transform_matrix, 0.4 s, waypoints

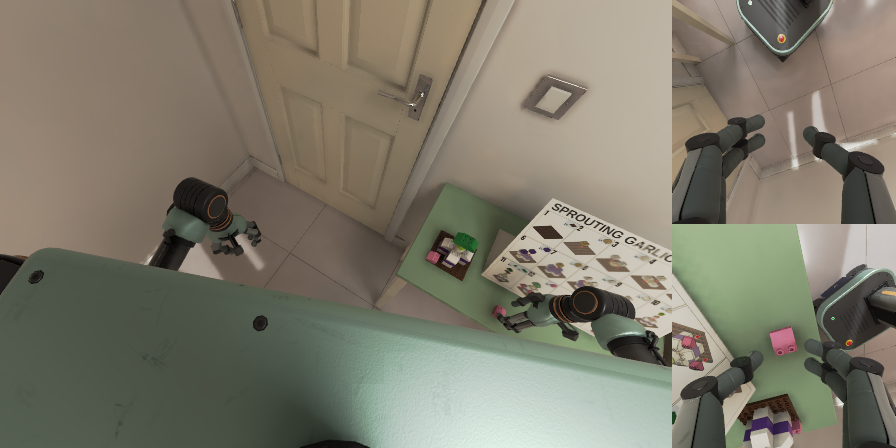R 301 -454 796, 6 17 -98, -79 61 5, 45, tips 0 -32 145, 12 30 147, -12 30 146. L 317 308 908, 0 0 -100, -67 74 0, 42, tips 0 30 146, 12 -29 147, -12 -28 146. Base. Camera 112 11 1571, 43 8 -90, 19 -98 0
right matrix: -0.607 -0.793 0.060 0.301 -0.777 0.607 0.167 -0.454 -0.169 0.055 -0.984 0.796; gripper: 0.045; thumb: 0.000 -0.032 0.145; index: 0.012 0.030 0.147; middle: -0.012 0.030 0.146
left matrix: -0.744 -0.668 0.001 0.317 -0.668 0.744 0.002 0.308 -0.002 0.001 -1.000 0.908; gripper: 0.042; thumb: 0.000 0.030 0.146; index: 0.012 -0.029 0.147; middle: -0.012 -0.028 0.146
base: 0.000 0.000 0.000

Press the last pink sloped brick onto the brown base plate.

right matrix: -0.649 -0.757 0.068 0.304 -0.742 0.650 0.164 -0.451 -0.169 0.056 -0.984 0.785; gripper: 0.044; thumb: 0.000 -0.031 0.145
left matrix: -0.744 -0.668 0.002 0.318 -0.668 0.744 0.004 0.309 -0.004 0.002 -1.000 0.907; thumb: 0.000 0.029 0.146
base: 0.000 0.001 0.000
